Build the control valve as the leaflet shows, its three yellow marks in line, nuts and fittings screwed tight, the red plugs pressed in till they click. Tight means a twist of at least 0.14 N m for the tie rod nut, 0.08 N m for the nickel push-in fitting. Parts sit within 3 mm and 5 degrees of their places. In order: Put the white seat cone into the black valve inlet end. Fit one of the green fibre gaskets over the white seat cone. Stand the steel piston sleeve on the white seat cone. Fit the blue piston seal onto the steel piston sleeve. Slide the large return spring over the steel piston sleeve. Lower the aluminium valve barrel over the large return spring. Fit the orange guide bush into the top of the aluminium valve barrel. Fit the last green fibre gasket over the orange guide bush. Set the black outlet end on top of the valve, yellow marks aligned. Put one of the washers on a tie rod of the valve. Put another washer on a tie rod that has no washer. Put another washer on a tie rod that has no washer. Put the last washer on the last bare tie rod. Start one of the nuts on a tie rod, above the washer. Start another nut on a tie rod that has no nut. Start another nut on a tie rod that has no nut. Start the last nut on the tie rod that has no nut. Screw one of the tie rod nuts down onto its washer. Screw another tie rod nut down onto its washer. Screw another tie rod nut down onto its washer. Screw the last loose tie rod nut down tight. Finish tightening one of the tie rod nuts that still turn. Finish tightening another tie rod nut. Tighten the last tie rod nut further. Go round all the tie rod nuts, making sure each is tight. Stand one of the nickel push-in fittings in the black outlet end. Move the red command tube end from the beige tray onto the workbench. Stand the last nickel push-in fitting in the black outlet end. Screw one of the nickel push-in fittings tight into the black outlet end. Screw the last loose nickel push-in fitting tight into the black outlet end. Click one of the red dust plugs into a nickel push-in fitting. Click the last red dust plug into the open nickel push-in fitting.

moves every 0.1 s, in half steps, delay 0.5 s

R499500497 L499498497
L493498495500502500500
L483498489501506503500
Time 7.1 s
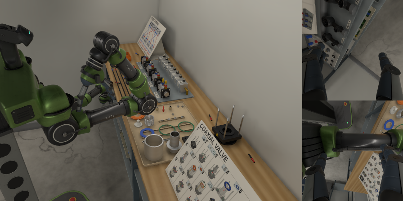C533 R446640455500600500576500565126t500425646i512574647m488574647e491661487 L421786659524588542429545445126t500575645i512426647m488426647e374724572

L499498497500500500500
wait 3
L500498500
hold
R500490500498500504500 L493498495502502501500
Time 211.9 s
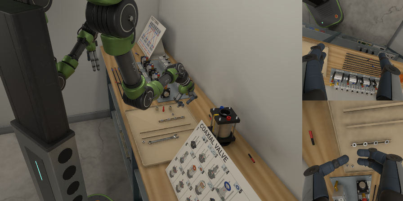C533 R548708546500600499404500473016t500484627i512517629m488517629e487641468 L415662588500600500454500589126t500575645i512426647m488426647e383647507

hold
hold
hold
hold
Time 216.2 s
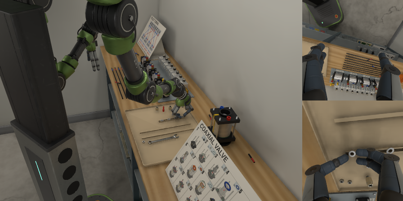C533 R546728548500600501404500472015t500483630i512515631m488515631e490639473 L414662588500600500454500589126t500575645i512426647m488426647e383647507

Rt500502499i500500499m500499499
Rt500504498i500500499m500499498
hold
Rt500504498m500499499
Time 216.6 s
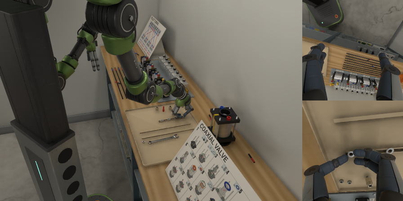C533 R546728547500600501404500472010t500482629i512509630m488509631e490639473 L414662588500600500454500589126t500575645i512426647m488426647e383647507

R499496497i500499500
R497490497
R497482497
R498472499t500503499
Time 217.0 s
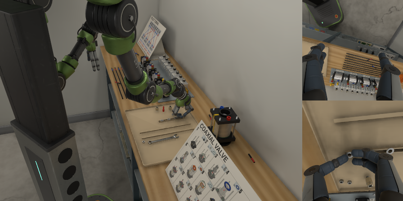C533 R546728547500600501404500472007t500482629i512506630m488505630e490639473 L415662588500600500454500589126t500575645i512426647m488426647e383647507

R500464500500500500500i500499500
R500464500t500500502i500498501m500500501
R500470500t500502502
Rt500503502i500499501m500500501
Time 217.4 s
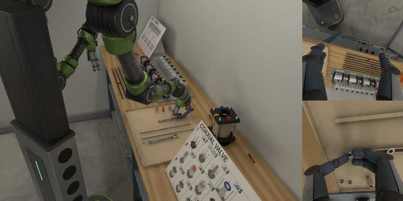C533 R546728547500600501404500472005t500484628i512506630m488504629e490639473 L415662588500600500454500589126t500575645i512426647m488426647e383647507

Rt500504501
R499496497t500505500
Rt500505500
Rt500503500
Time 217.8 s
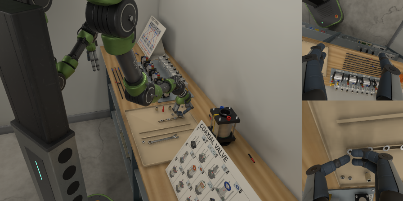C533 R546724547500600501404500472001t500486628i512505630m488504629e489639471 L414662588500600500454500589126t500575645i512426647m488426647e383647507

Rt500501499i500498499m500498500
R499502497t500502498i500497499m500497499
R498508499
R498518499i500498499
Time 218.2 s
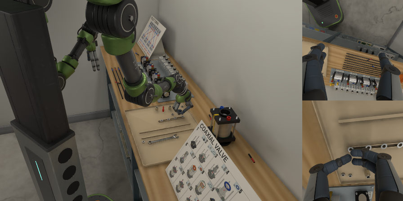C533 R546722548500600500404500472000t500490630i512504631m488504630e488640471 L415662588500600500454500589126t500575645i512426647m488426647e383647507

R498528499t500501500i500500499m500499500
R500530500
R499528497
R501518498i500499500
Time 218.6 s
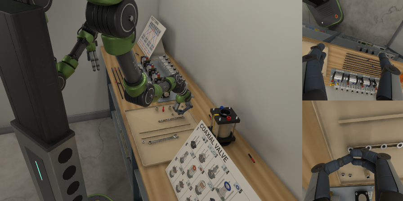C533 R546722547500600500404500472000t500493629i512503630m488503630e488640470 L415662588500600500454500589126t500575645i512426647m488426647e383647507

Ri500499500
Rt500501499
R499502497t500502499i500498499m500499499
hold
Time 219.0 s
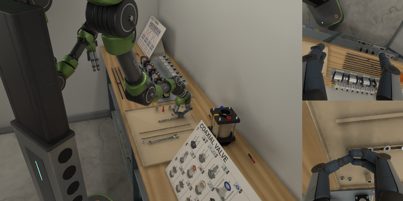C533 R546726548500600500404500472000t500493629i512503630m488503630e489639472 L415662588500600500454500589126t500575645i512426647m488426647e383647507

Rt500502499
hold
Rt500499500i500501500m500501500
R499498497t500493501i500509501m500509501
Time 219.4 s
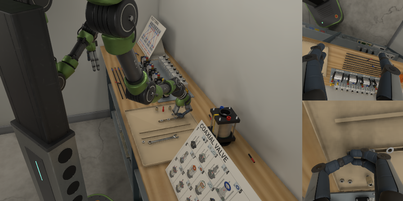C533 R546728548500600500404500472000t500493629i512503630m488503630e490639473 L414662588500600500454500589126t500575645i512426647m488426647e383647507

R497496497t500487502i500515501m500515501
R499492497t500486501i500515500m500515500
R499482497t500488501
R500466500t500491500m500505500
R498452499t500498500
R499444497t500501500
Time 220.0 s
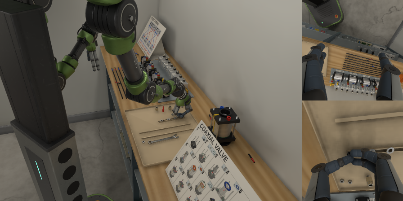C533 R546728547500600500404500472000t500493628i512505630m488505630e490639473 L414662588500600500454500589126t500575645i512426647m488426647e383647507

R499450497
R501464498t500502500
R501480498
hold
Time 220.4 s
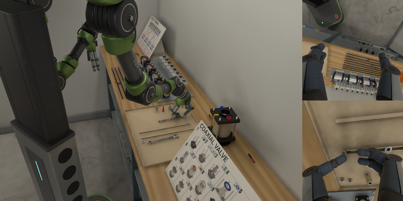C533 R546726547500600501404500472024t500477630i512519630m488519630e489639472 L415662588500600500454500589126t500575645i512426647m488426647e383647507

hold
hold
hold
hold
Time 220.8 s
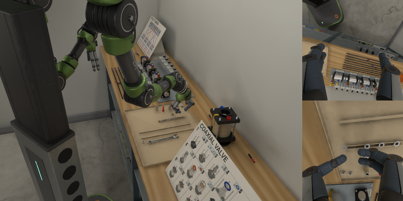C533 R546718547500600501404500472024t500478629i512519630m488519630e488640469 L414662588500600500454500589126t500575645i512426647m488426647e383647507

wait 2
R498496499 L499504497
Re500512500 L499510497e501512503
Re498524499 L499520497e501522503
R499498497e497536497 L499530497e503534503
Re498542495 L498536499e503540503
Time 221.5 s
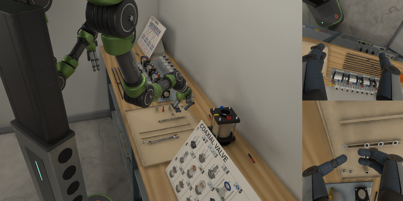C533 R546717547500600500404500472023t500479629i512519630m488519630e488640469 L414662588500600500454500589126t500575645i512426647m488426647e383647507

Re498548495 L498544499e503546503
Re497554497 L499550497e501552503
Re499558497 L501554498e501556503
Re498558499 L501554498e501558503
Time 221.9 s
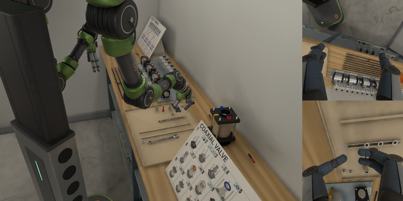C533 R546717548500600500404500472023t500479629i512519630m488519630e487642469 L414664588500600500454500589126t500575645i512426647m488426647e383648507

Re500558500 L499554497e501558503
Re499554502 L499552497e501556503
Re501550503 L499548497e501552503
Re500544504 L499544497e501544503
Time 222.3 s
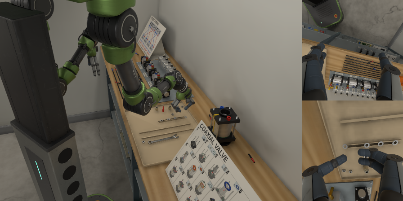C533 R546717548500600501404500472023t500479629i512519630m488519630e487649468 L414671588500600500454500589126t500575645i512426647m488426647e383655507

R498500499e502536505 L499536497e501536503
Re502526505 L499528497e501528503
Le501518503
hold
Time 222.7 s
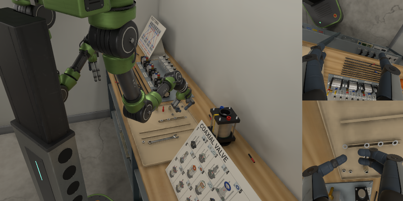C533 R546717548500600501404500472023t500479629i512519630m488519630e486658467 L415679588500600500454500589126t500575645i512426647m488426647e383663507

hold
hold
R501500498
hold
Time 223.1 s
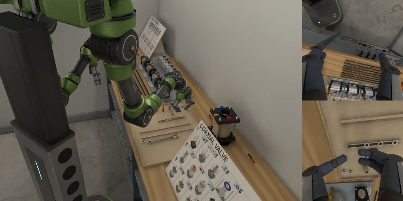C533 R546717548500600501404500472023t500479629i512519630m488519630e486664467 L415685588500600500454500589126t500575645i512426647m488426647e383670507

hold
R501500498500512500500t500501500i500499500m500499500
R503500499500526500500t500504498i500498499m500497499
R506500500498550499500t500501500i500499500m500499500 L498500499
R510502502498572499500
R514502503498590499500i500500501
R516504502500600500500
